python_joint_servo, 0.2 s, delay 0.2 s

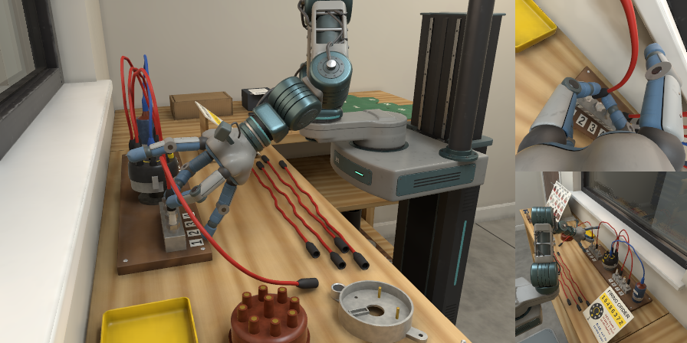R joints 10 -74 33 104 52 9 131, 657 264 975, 83 -7 -55, -5 -100 5, 9, tips 0 -14 156, 99 0 155, 0 14 156, -100 0 155. Torso joints 574. Base. Camera 755 963 1283, -32 -88 -36, -94 34 -2
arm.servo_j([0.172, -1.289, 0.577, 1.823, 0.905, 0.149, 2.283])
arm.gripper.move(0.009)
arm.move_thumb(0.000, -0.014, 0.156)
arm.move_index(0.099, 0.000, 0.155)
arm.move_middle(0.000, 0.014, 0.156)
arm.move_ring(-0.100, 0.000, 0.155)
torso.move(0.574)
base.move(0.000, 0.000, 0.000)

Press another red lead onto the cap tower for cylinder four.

arm.servo_j([0.170, -1.289, 0.588, 1.826, 0.906, 0.144, 2.287])
arm.gripper.move(0.000)
arm.move_thumb(0.000, -0.002, 0.150)
arm.move_index(0.098, 0.000, 0.155)
arm.move_middle(0.000, -0.004, 0.146)
